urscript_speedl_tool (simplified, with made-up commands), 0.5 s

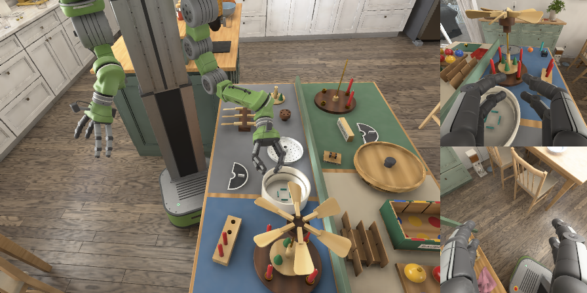R -481 563 595, -41 79 -46, -74 0 67, 126, tips 18 -74 147, 18 74 147, -18 74 147, -18 -74 147. L 118 657 524, 2 41 -91, -100 1 -2, 25, tips 18 21 147, 18 -20 147, -18 -21 147, -18 21 147. Base. Camera 839, -5 71 70, 100 8 0

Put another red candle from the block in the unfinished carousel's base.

right: speedl(in_tool([0.000, 0.000, 0.001, 0.00, 0.00, 0.00]), a=5)
right: rq_move(0)
right: set_thumb([0.000, 0.000, 0.000])
right: set_index([0.000, 0.000, 0.000])
right: set_middle([0.000, 0.000, 0.000])
right: set_ring([0.000, 0.000, 0.000])
left: speedl(in_tool([0.043, 0.154, 0.173, -0.30, -0.05, 0.12]), a=5)
left: rq_move(204)
left: set_thumb([0.000, 0.000, 0.000])
left: set_index([0.000, 0.000, 0.000])
left: set_middle([0.000, 0.000, 0.000])
left: set_ring([0.000, 0.000, 0.000])
set_base([0.000, 0.000, 0.000])
